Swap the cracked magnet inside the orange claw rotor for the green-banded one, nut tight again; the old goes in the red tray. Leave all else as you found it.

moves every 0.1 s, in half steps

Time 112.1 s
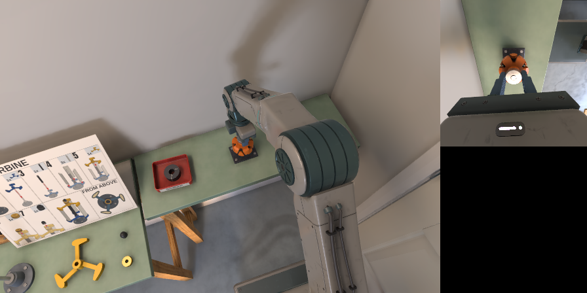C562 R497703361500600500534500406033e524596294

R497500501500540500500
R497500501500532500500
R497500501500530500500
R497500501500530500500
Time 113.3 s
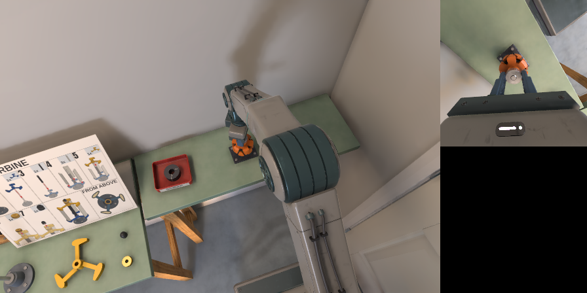C562 R497703362500600500472500404033e518596292

hold
hold
hold
hold
R500500500500496500523
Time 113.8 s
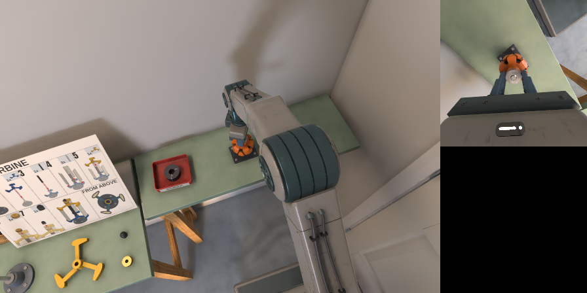C562 R497703362500600500475500403033e518596292

hold
R500500500
hold
R500490500500500500500
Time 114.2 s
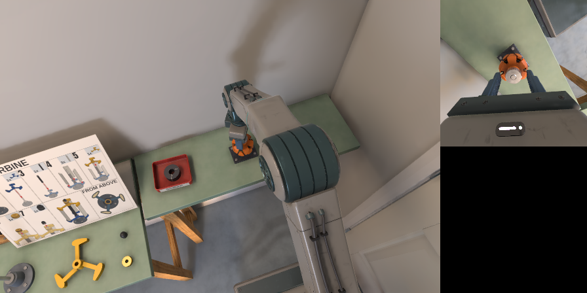C562 R497703362501600500476500403056e518596292

R500470500
R502442497
R505418491
R508408479
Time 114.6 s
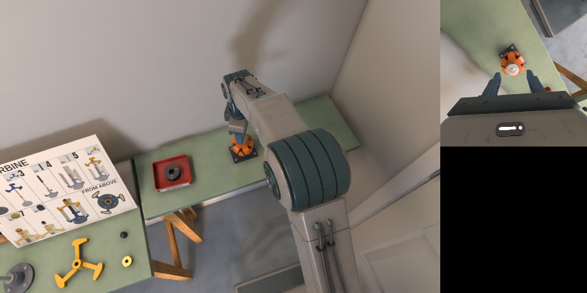C562 R497690360500600500476500403056e520591287

R511412465
R515426458
R514446464
R509468477
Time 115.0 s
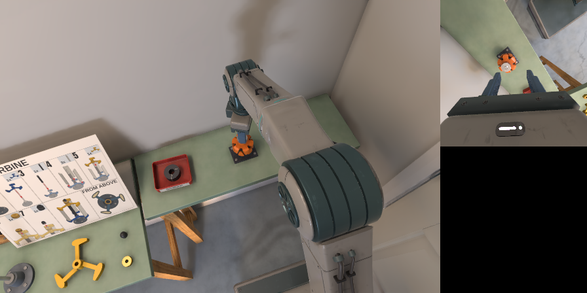C562 R500677353500600500476500403056e523583277

R504488489
hold
R500500500
hold
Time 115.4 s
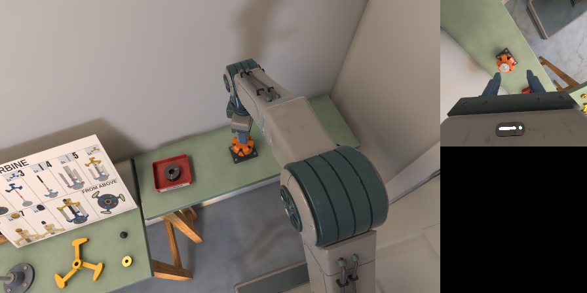C562 R500676352500600500476500403056e523581275

hold
hold
hold
hold
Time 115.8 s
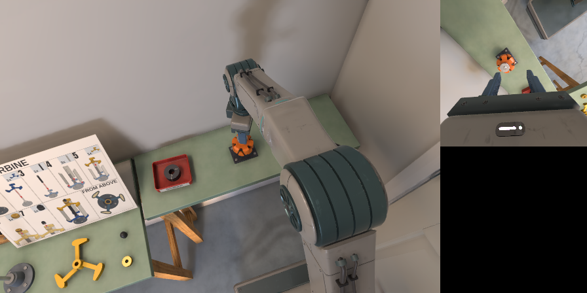C562 R500676352500600500476500403056e523582275

done
